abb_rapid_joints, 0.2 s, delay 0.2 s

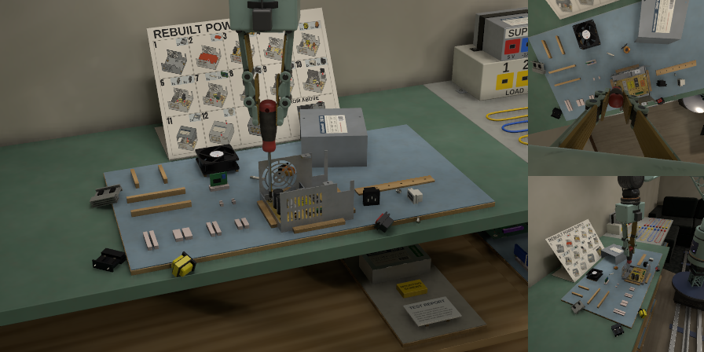R joints -37 53 52 1 75 85, 835 612 218, -1 2 -100, -75 -66 0, 30. Torso joints 67. Base. Camera -223 1558 816, 67 -59 -46, -67 -74 -3
MoveAbsJ [-36.8,52.8,51.8,1.5,75.3,84.8], vmax, fine, tool0;
g_MoveTo 30.5;
Set_torso [66.5];
Set_base [0.0,0.0,0.0];

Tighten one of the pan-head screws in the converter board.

MoveAbsJ [-36.8,53.7,50.0,1.3,77.1,48.2], vmax, fine, tool0;
g_MoveTo 21.1;
Set_base [0.1,0.1,0.0];
